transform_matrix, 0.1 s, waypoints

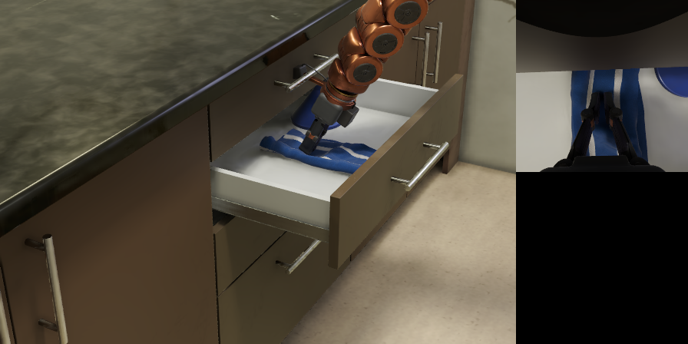R 338 660 21, 24 38 -89, 84 -54 0, 7. Camera -1191 815 779, 88 -3 -47, -4 -100 -2
matrix: 0.485 0.840 0.244 0.338 0.748 -0.542 0.382 0.660 0.453 -0.003 -0.891 0.021; gripper: 0.007

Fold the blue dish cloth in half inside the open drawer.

matrix: 0.485 0.840 0.243 0.336 0.749 -0.543 0.380 0.658 0.451 -0.003 -0.892 0.023; gripper: 0.010
